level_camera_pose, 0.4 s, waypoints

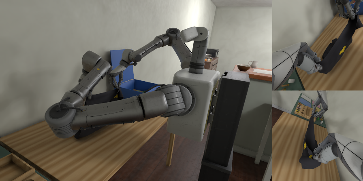R -104 364 1188, 7 100 4, -84 8 -53, 0, tips 17 43 135, 26 54 136, 5 53 135, -11 52 132. L -240 362 955, 8 99 -11, 58 -13 -80, 0, tips 17 -39 135, 26 -52 135, 5 -54 136, -11 -51 132. Base. Camera 1426, 2 31 95, 100 -7 0
R474591547507600504416508447000t500500500i500500500m500500500r500500500 L440591489508599489558487420000t500500500i500500500m500500500r500500500 B500500500

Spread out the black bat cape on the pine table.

R468582552507600504413508451000t506543475i491475486m500488493 L434582493508599490560488421000t507454476i492524487m500516491
